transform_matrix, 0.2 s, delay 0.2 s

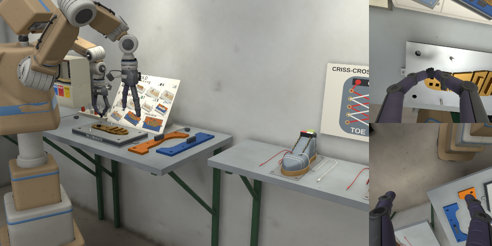R 327 -344 255, 0 0 -100, 0 100 0, 126, tips 0 -74 146, 0 74 147. L 383 263 92, 1 0 -100, 56 -83 0, 9, tips 0 13 144, 0 -12 144. Base. Camera -139 -1639 593, 45 85 -28, 88 -47 0
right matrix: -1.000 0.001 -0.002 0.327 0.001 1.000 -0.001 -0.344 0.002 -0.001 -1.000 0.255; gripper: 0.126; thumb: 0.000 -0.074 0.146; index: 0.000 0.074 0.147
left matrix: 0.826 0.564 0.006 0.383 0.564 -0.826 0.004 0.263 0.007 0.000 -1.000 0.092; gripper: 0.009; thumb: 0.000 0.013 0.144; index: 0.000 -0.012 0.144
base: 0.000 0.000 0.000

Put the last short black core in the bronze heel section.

right matrix: -1.000 0.001 -0.002 0.327 0.001 1.000 -0.001 -0.345 0.002 -0.001 -1.000 0.255
left matrix: 0.944 0.330 0.003 0.369 0.330 -0.944 0.000 0.213 0.003 0.001 -1.000 0.080; gripper: 0.000; thumb: 0.000 -0.006 0.134; index: 0.000 0.017 0.128
